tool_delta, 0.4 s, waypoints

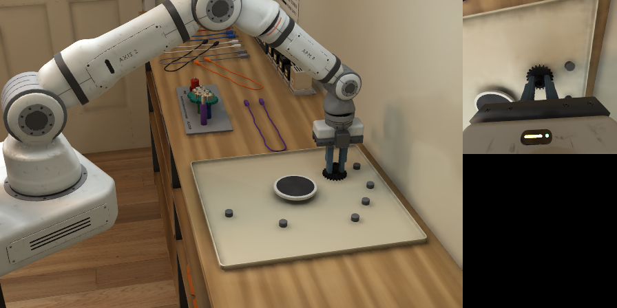R 244 810 1358, 0 100 0, 99 0 14, 19. Base. Camera 837, 0 49 87, 100 1 0

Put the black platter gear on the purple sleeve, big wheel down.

R540464452500500501491 B500500500
